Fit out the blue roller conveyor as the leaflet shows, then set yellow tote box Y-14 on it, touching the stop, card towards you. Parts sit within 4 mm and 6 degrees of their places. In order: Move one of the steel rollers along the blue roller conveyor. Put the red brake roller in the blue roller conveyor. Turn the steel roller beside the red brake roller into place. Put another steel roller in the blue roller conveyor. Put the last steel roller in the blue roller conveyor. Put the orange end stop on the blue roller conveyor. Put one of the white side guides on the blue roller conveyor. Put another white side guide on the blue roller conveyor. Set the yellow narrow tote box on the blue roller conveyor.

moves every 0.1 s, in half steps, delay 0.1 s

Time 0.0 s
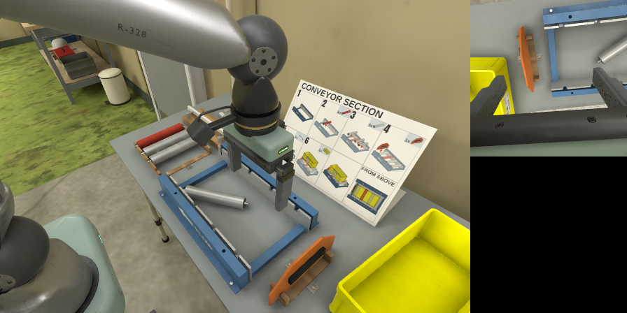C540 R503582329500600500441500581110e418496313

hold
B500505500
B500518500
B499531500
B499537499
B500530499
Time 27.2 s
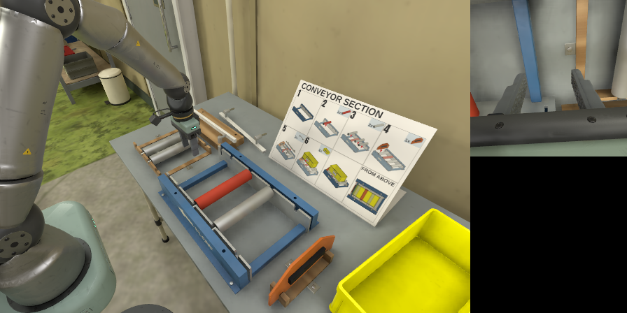C540 R454633423500600500440500580056e424513365

R435510584
R437520582
R444534572
R453546558
R472548534502500499500
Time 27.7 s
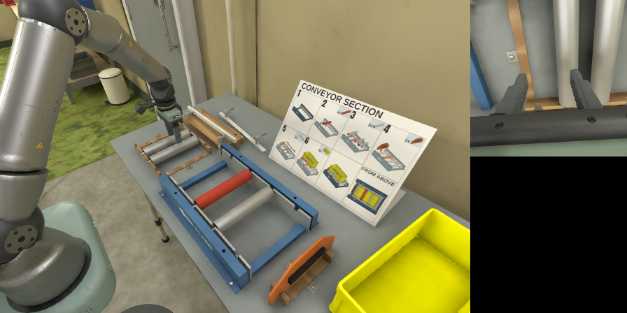C540 R435638447500600499440500580053e418521380

R490540514
R499522503
R500508500
hold
hold
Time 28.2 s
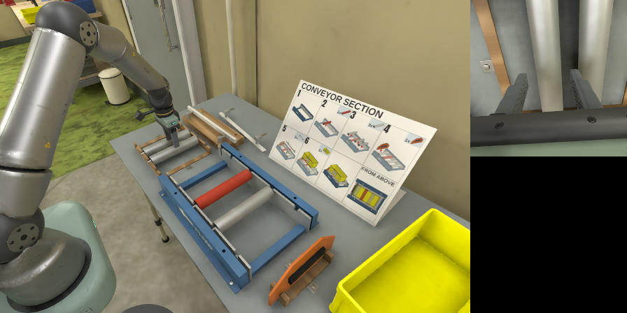C540 R431646452500600500440500580053e417526386

R500514500
R500530500
R500542500
R500546500
R500542500
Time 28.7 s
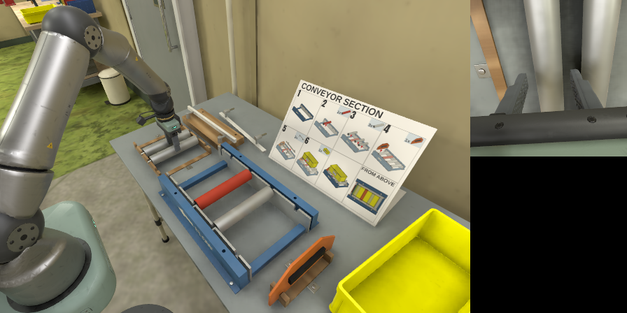C540 R431652452500600500440500580053e418529389

R501530502
R500514500
R500504500
hold
R500500500500500500472
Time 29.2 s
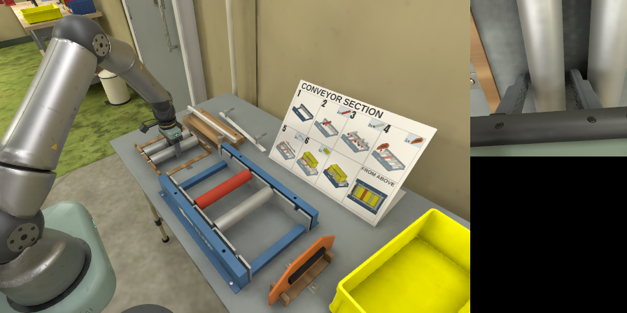C540 R431659452500600500440500580053e419533391

hold
hold
hold
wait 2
R500480500
R502458499
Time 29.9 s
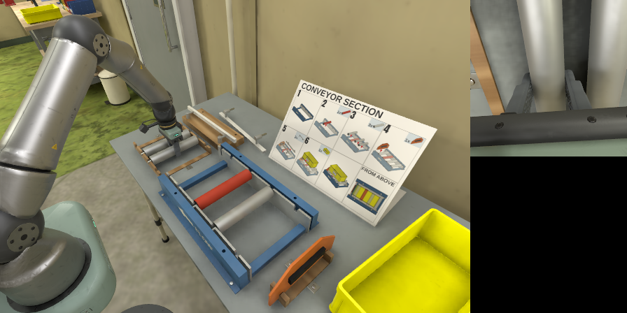C540 R431659452500600500440500580037e419533391

R508432493
R514420482
R530426461
R547446442
R559466431
